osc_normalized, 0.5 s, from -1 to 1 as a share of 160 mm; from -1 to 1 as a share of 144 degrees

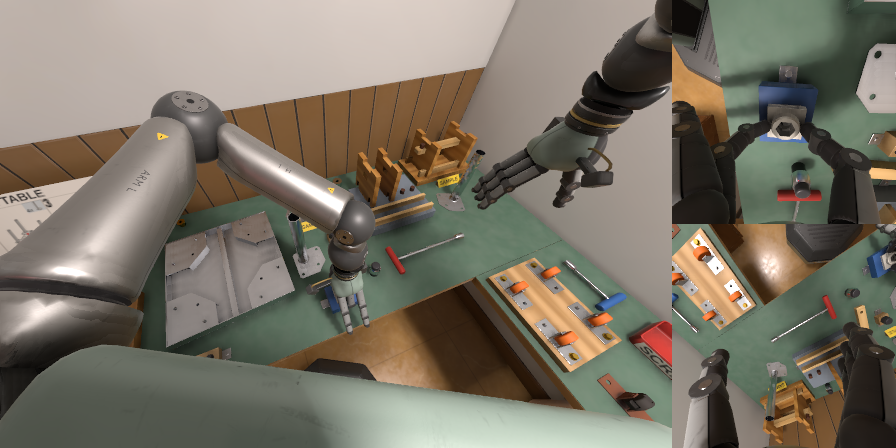R 477 -319 345, 0 0 -100, 0 100 0, 126, tips 0 -75 145, 23 74 147, 0 74 147, -23 74 147. L 361 14 56, 4 2 -100, 89 46 4, 34, tips 0 28 145, 23 -99 132, 0 -23 146, -23 -99 132. Base. Camera 126 6 660, 61 7 -79, 11 -99 0

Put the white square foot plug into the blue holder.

[0.002, 0.006, 0.001, 0.000, 0.000, 0.000, -1.00, 0.000, 0.000, 0.000, 0.000, 0.000, 0.000, 0.000, 0.000, 0.000, 0.000, 0.000, 0.000, 0.006, 0.005, -0.055, -0.011, 0.020, -0.001, 0.70, 0.000, -0.032, -0.009, 0.000, 0.028, 0.020, 0.000, 0.035, -0.013, 0.000, 0.028, 0.020, 0.000, 0.000, 0.000]
